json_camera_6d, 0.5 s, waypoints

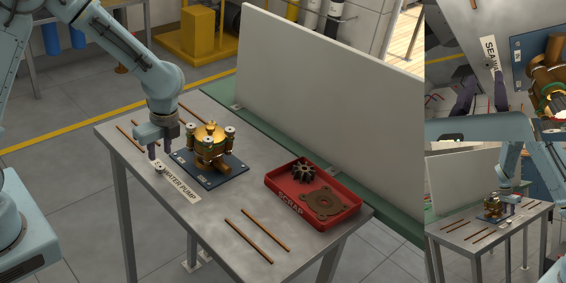R -117 19 1046, -4 80 60, 78 -35 52, 34. Base. Camera 717, 4 -80 -60
{"arm": {"position": [-0.117, 0.019, 1.046], "rotation": [-0.622, -0.492, 0.609, 0.782, -0.348, 0.517], "gripper": 0.034}, "base": [0.000, 0.000, 0.000]}

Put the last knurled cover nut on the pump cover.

{"arm": {"position": [-0.118, 0.044, 1.065], "rotation": [-0.631, -0.489, 0.602, 0.774, -0.352, 0.526], "gripper": 0.034}, "base": [0.000, 0.000, 0.000]}
